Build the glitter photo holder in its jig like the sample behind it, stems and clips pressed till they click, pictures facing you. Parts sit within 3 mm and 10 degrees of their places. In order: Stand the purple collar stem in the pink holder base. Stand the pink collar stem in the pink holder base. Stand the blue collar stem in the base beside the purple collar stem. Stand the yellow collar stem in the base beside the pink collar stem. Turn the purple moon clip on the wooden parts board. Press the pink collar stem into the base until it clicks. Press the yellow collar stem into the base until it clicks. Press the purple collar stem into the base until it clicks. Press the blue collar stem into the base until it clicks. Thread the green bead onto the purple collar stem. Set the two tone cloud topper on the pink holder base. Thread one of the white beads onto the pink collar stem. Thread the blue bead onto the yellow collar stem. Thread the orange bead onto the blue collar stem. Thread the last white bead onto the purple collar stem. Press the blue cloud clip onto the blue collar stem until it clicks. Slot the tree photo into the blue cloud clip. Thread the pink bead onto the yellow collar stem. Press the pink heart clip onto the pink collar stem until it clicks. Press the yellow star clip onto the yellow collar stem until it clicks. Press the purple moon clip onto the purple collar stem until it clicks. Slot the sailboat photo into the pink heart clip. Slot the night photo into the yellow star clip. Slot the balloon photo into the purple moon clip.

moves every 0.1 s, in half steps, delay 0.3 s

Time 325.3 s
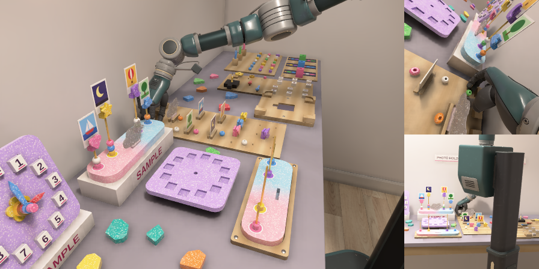C531 R462603436494600503451500413021t515529624i524565626m506565625r490540566l479539560e552530459

Rt500499500i499497499m500495500
Rt501503499i499496498m500499499
Rt501509497i499495498m500498498r500500499l500500499
Rt501511497r500500497l500500497
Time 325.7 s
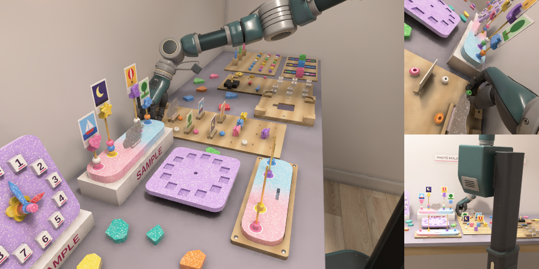C531 R462603436494600503451500413009t515534625i525557627m506558626r490540566l479539560e552530459

Rl501500497
Rr500500497
Ri498494498m499497499r500500497l501501498
Rt502508498l500500498
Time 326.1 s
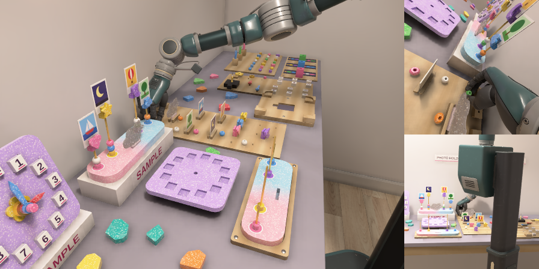C531 R462603436494600503451500413007t514534624i525556626m507557625r490540564l479539559e552530459

Rr500500497l500500498
Rm500497499r500500497l500500498
R504494497t502509498l500501498
R504488497r499501498l500501498
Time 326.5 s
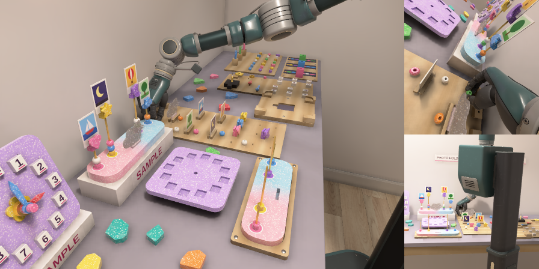C531 R462603436494600503451500413007t514535624i524556626m506557625r491540561l479540556e552530459

R504480499t502509497l500501498e497488509
R504472499
R510454498r500501499l500501499
R521432494
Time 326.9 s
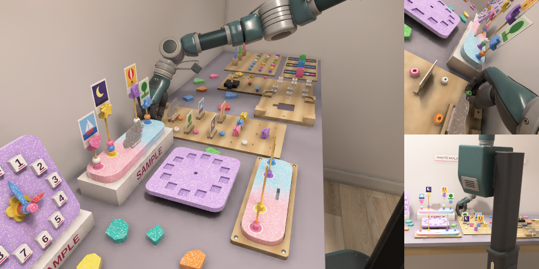C531 R462602436494600503451500413006t514535625i524556626m506557625r490540558l479540553e552530460

R541420491500498500500
R564418483500496500500r500502499l500500499
R581428476500496500500
R591438466498494500500
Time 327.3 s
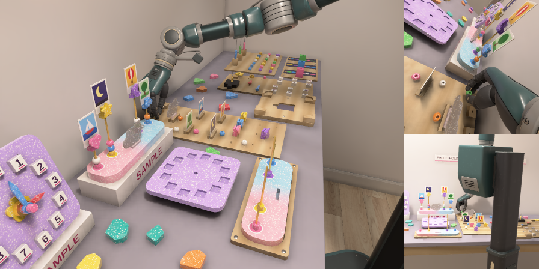C531 R463593436494600503451500413006t514535624i524556626m506557625r490541557l478542552e555526467

R596448457498494498500e549456556
R597456450498494498500
R596464447
R595470441500494498500
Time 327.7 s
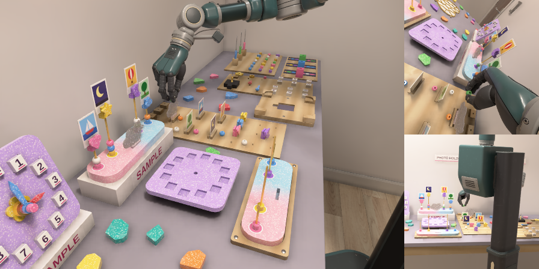C531 R478578431493600503453499412006t514535624i524556626m506557625r490543556l478542551e566519482

R592474435500494498500
R589478430500494500500
R585480426498494500500
R581484421498494500500
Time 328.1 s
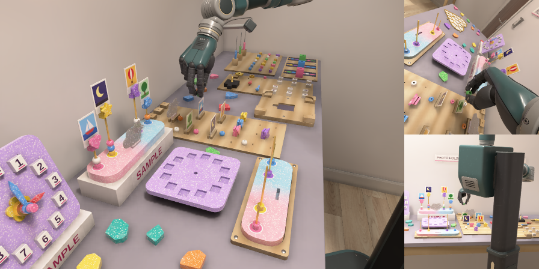C531 R498570421494600502457499410006t514535624i524556626m506557625r490543556l478542551e575510491

R578488415
R576492412500494498500
R569498409500494498500
R561502408500494500500
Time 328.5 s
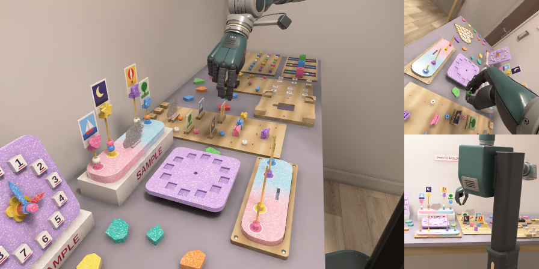C531 R516566406493600501460498408006t514535624i524556626m506557625r490543556l478542551e577508492

R552506414498496500500
R540508426498496500500
R528512442
R521514458500498500500
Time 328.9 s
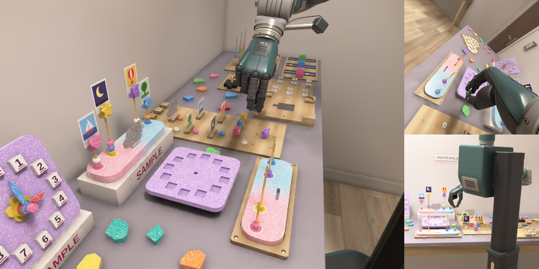C531 R529565389494600501463498407006t514535624i524556626m506557625r490543556l478542551e571518486

R515514471
R509514482
R505512491
hold
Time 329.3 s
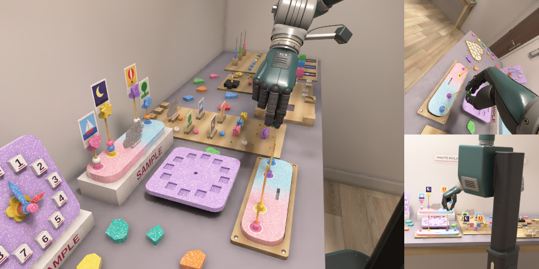C531 R536568374493600500466498406006t514535624i524556626m506557625r490543556l478542551e567528477

hold
hold
hold
hold
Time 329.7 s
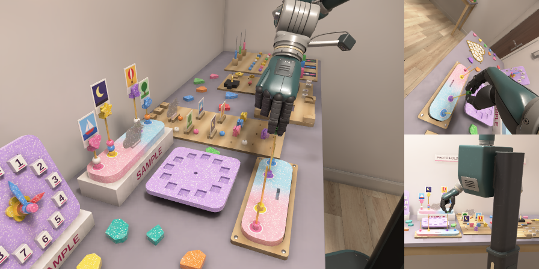C531 R537570372494600500466498406006t514535624i524556626m506557625r490543556l478542551e566530475

R502500498
hold
R502500498
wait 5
R504500501
R505502503
R504504501
R504506499
R504506499
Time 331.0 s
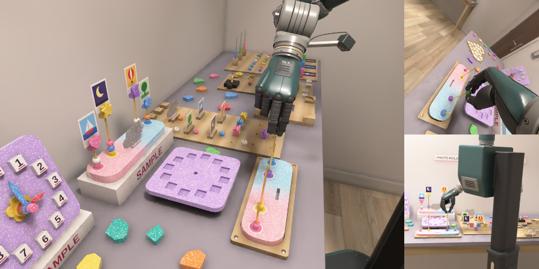C531 R537570372494600500466498406006t514535624i524556626m506557625r490543556l478542551e566530475

R502506500
R502504500
R504504497
R504504497
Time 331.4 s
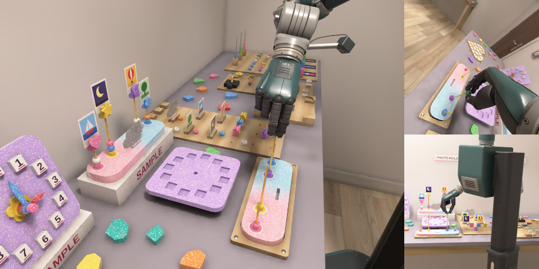C531 R537571373494600500466498406006t514535624i524556626m506557625r490543556l478542551e567530476

hold
hold
hold
R502514500
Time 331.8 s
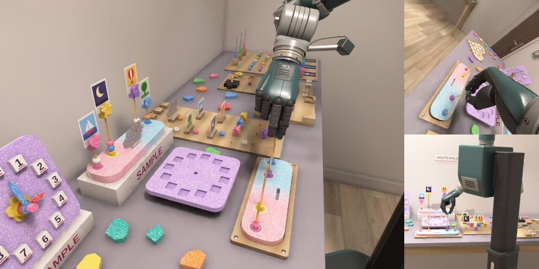C531 R537572373494600500466498406006t514535624i524556626m506557625r490543556l478542551e567531476

R502530500
R502544500
R502550500
R502554500
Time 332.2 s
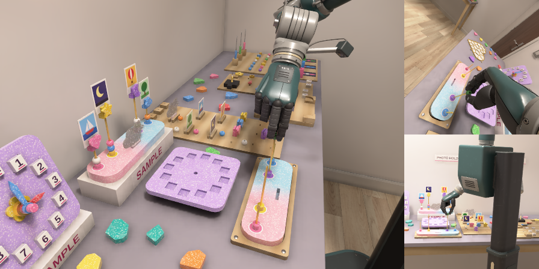C531 R537574373494600500466498406006t514535624i524556626m506557625r490543556l478542551e568531476

R502552498
R502552500
R502550500e508508499
R502538500t502508498i498492497
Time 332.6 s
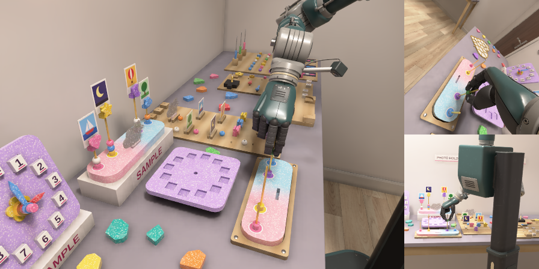C531 R537585373494600500466498406006t514535624i524556626m506557625r490543556l478542551e570534475

R502522498
R502510500
hold
hold
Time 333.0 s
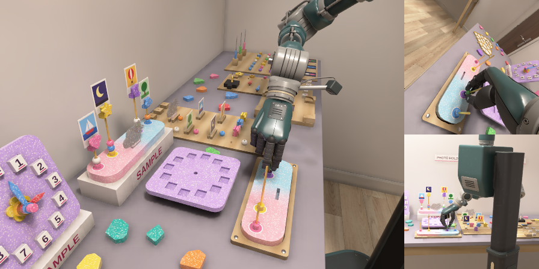C531 R537594373494600500466498406006t515535624i524556626m506557625r490543556l478542551e572537474

R502498500t501506498i499495498
R502496500t500502500i500498500m500499500
R502494498t500499500i500501500m500501500
R502490498t500499500m500501500
R500484500500502500500t500498500i499501500m500502500
R497478507500508500500t500497500i499502500m500503500
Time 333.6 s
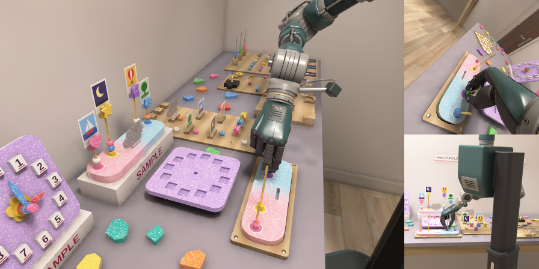C531 R537594373494600500466498406007t514535624i525557626m506557625r490543556l478542551e572537474

R485470519500516500500t500495500i500506499m500505500r500499501l500499501
R475462533500522500500t501497500i500506499r500499502
R460462548500530502500r500498506l500499504
R452468559500536502500r500499504
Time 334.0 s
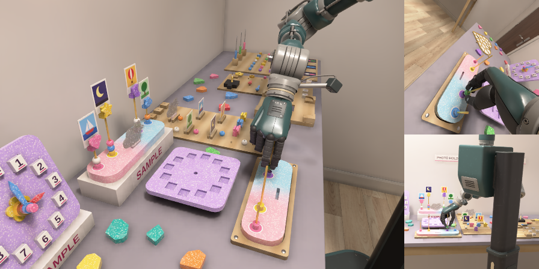C531 R537591373494600500464498407011t514533624i524559626m506560625r490543556l478542551e572536475

R448474564500538502500r500499507l501499506
R446480564500540502500i500499500
R446486564502540502500r500499503l501499504
R446488564502538502500r500500502
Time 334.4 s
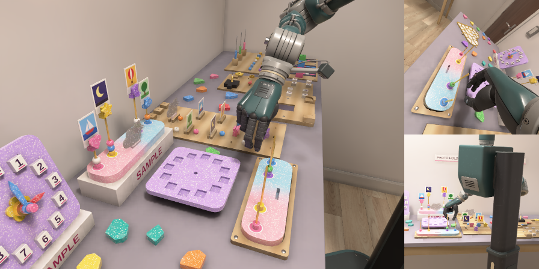C531 R529584383493600501445497416019t515530624i524564625m506563625r490541561l478540554e574531480

R446490564500538502500
R445494567502540502500
R447496566502540502500
R446496564502540502500
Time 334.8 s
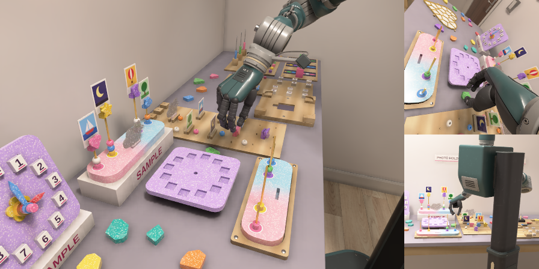C531 R517581397494600504424497435019t515530624i524564625m506564625r490540565l479539559e577526485

R446498564502538502500
R444498565502538502500
R444500565502540502500
R446502564502540502500
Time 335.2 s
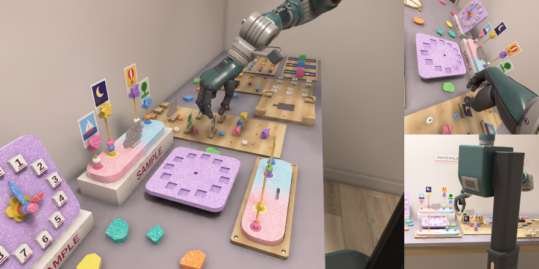C531 R506580410494600506410497456019t515530624i524564625m506564625r490541566l479539559e578524487

R446502564502538502500
R447502566502538502500e484504489
R446504564502538502500
R448506562502538502500
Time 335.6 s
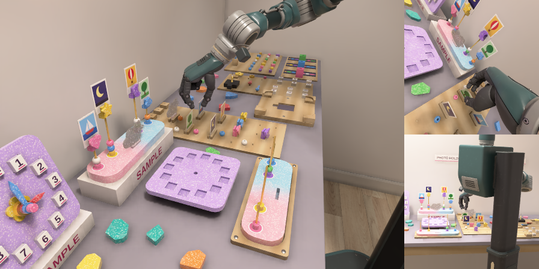C531 R493581425497600509401498487019t515530624i524564625m506564625r490541566l479539559e577525485

R456508552502532502500
R467506542502526502500
R477506530502518500500
R481504522502514500500
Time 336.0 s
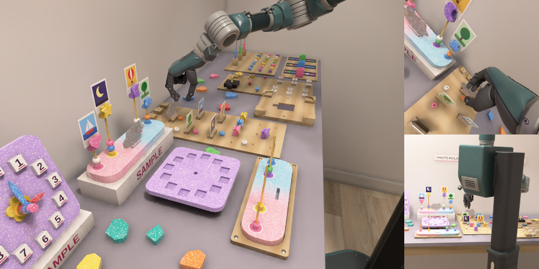C531 R481582439499599510401498515019t515530624i524563625m506564625r490541566l479539559e573527482

R488504514502510502500
R494504509500506502500
R499504504
R500500500500502500500
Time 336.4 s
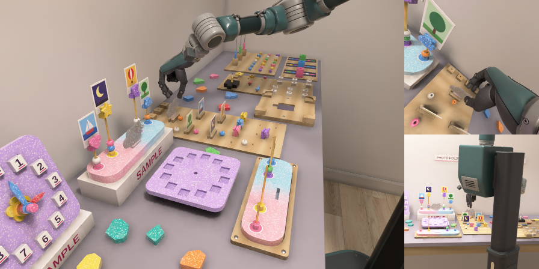C531 R475584447501599511404498529019t515530624i524564625m506564625r490541566l479539559e570530478

hold
hold
hold
R504498499
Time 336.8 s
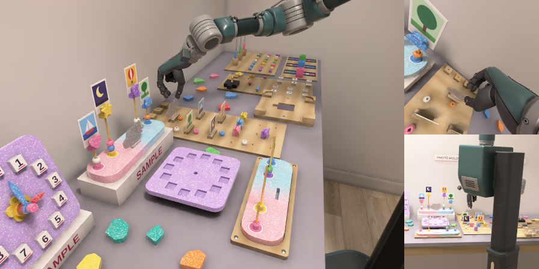C531 R474585448501599511405497532019t515530624i524563625m506564625r490541566l479539559e569530478

hold
hold
hold
R503512495
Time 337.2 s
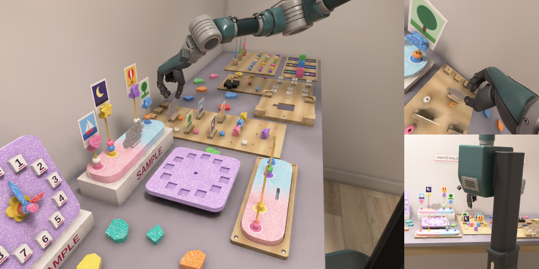C531 R474585448501599511405497533019t515530624i524563625m506564625r490541566l479539559e569530477

R503526493500500502500
R503536493
R503536495
R504528497
R504516497
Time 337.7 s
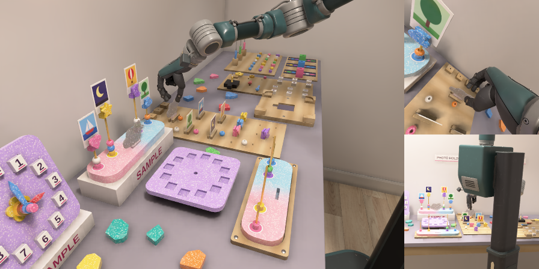C531 R474589448500599511406497533019t515530624i524563625m506564625r490541566l479539559e570531477

R502506500
hold
hold
hold
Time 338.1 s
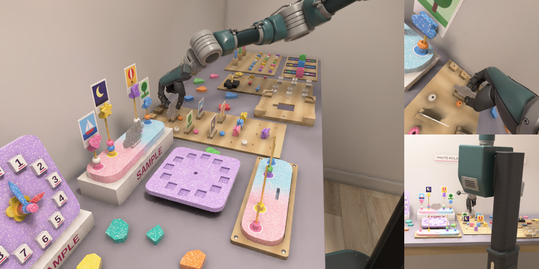C531 R474594447500599511405496532019t515530624i524563625m506564625r490541566l479539559e570534475

Rt500505500i500495500m500495500
hold
Rt500505500i500494500m500495500
Rt500505500i500494500m500495500
Rt500505500i500494500m500495500
Rt500505500i500494500m500495500
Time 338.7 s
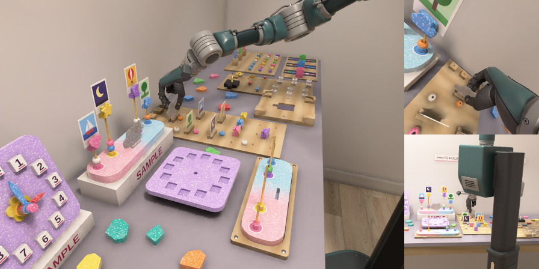C531 R474594447500599511405496533012t515533624i524560626m506560625r490541566l479539559e570534475

Rt500501499i499498499m500499499
Rt500506497i499497498m500498498r500500499l500500499
Rt501511496i499496498m500497498r500500497l501500497
Rt501510497
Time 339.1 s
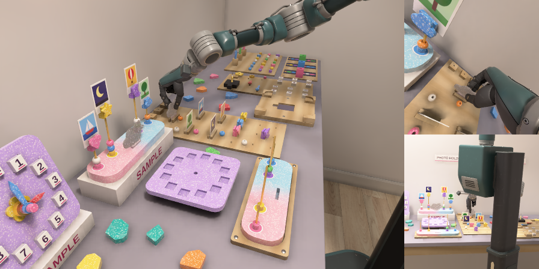C531 R474594447500599511406496533003t515536625i524554626m506555626r490541566l479539559e570534475

Rr500500497l501501497
Rt501508498i498495498m500496498r500500497l501500497
Rl500500498
Rr500500497l500500498
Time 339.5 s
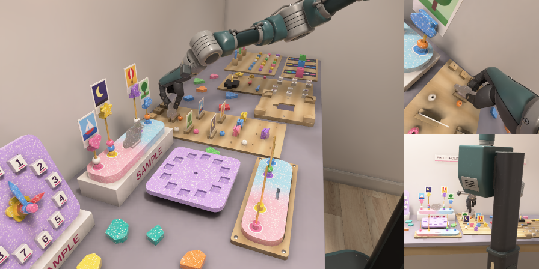C531 R474594448500599511406496533002t515538624i524554626m506555625r490540564l479539557e570534475

hold
R502492498r500500497l500501498
R502484498
R502470500
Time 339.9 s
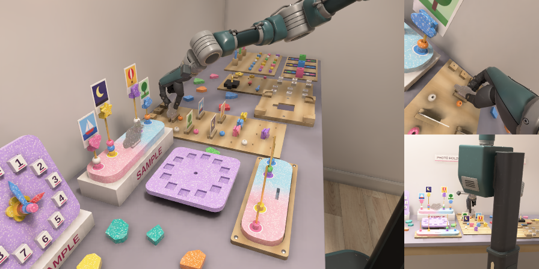C531 R474594447500599511406496533002t515538624i523554625m507555625r491540560l479539554e570534475

R502456500r499501498l500501499
R511446484
R529446458e500484510
R547448435r500502499l500501499e499490506
